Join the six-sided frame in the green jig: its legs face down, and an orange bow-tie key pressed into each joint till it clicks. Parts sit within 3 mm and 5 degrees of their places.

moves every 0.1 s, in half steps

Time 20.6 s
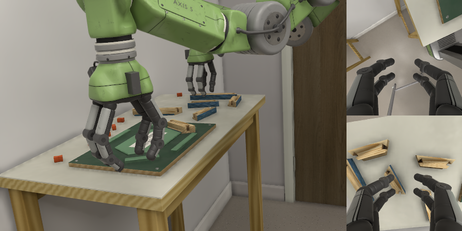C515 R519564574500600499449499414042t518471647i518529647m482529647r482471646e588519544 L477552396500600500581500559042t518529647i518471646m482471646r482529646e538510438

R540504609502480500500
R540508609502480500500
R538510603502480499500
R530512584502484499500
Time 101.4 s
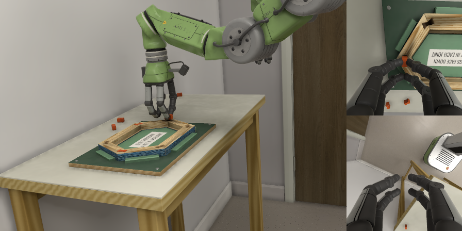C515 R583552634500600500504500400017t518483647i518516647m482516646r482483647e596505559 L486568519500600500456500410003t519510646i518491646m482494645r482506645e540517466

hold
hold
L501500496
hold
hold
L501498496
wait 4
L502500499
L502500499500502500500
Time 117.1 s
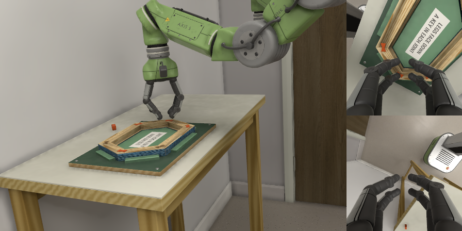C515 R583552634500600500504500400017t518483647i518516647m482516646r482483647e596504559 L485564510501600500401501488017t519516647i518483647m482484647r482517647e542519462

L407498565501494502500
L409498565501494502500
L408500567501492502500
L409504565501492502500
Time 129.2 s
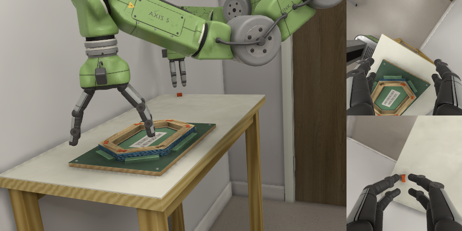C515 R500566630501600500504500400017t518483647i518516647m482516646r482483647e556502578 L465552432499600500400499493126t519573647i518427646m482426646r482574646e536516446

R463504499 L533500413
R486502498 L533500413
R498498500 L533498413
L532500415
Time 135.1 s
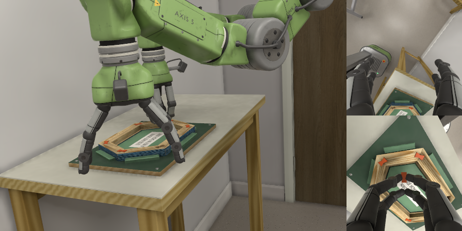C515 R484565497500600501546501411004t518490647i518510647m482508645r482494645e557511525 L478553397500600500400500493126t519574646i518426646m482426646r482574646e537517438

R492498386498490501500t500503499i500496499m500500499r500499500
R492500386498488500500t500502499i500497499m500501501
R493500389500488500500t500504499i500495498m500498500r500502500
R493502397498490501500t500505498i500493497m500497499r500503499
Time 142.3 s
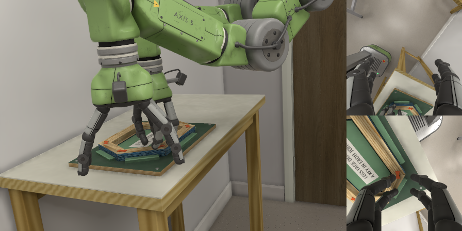C515 R484566458500600501556500417030t517475648i518521647m482521647r482478647e547501503 L477553396500600500400500493126t519574646i518426646m482426646r482574646e537517438

R542440529t501486498i500518500m500519500r500482500
R558444540t501487499i500519500m500519500r500481500
R567446546t500485499i500519499m500519500r500481499
R570452549t500483500i500520500m500519500r500481500
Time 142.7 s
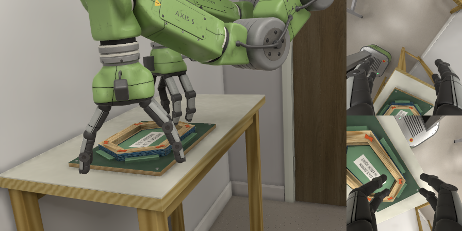C515 R493554464499600499556500417071t518455647i518542647m482543647r482457647e557505510 L478553397500600500400500493126t519574646i518426646m482426646r482574646e537517438

R570458549t500484500i500519500m500519500r500481500
R565472544t500482500i500519500m500519500r500481500
R557484537t500486500i500517499m500517499r500483499
R541494525t500492500
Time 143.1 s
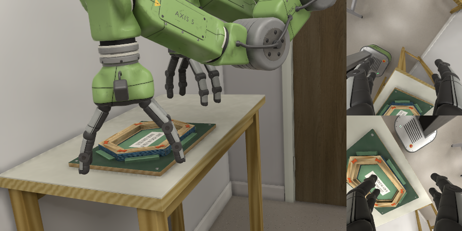C515 R507546474499600499556500417122t518431647i518569647m482569647r482431647e568506518 L478553397500600500400500493126t519574646i518426646m482426646r482574646e537517438

R525498515t500494500
R511500507t500496499r500499500
Rt500498499e502486500 Le500502500
hold
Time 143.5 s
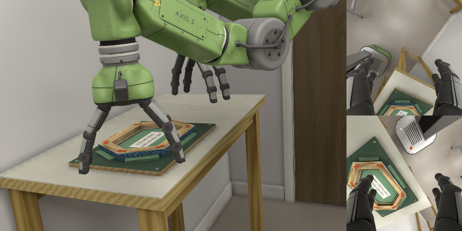C515 R510546476500600500556500417126t518425646i518574646m482574646r482426646e571505519 L478553397500600500400500493126t519574646i518426646m482426646r482574646e537517438

hold
hold
hold
hold
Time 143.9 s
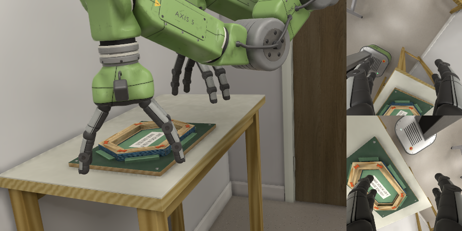C515 R510546476500600500556500417126t518426646i518574646m482574646r482426646e571505520 L478553397500600500400500493126t519574646i518426646m482426646r482574646e537517438

hold
hold
hold
hold
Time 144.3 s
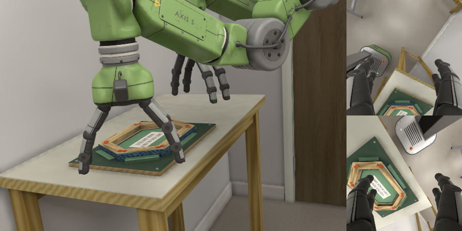C515 R510546476500600500556500417126t518426646i518574646m482574646r482426646e571505519 L478553397500600500400500493126t519574646i518426646m482426646r482574646e537517438

hold
hold
hold
hold
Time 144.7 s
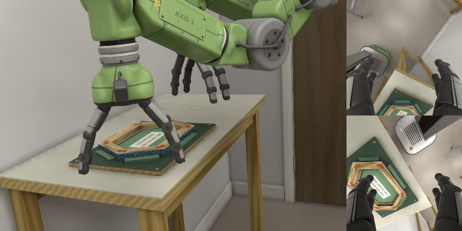C515 R510546476500600500556500417126t518426646i518574646m482574646r482426646e571505519 L478553397500600500400500493126t519574646i518426646m482426646r482574646e537517438

done
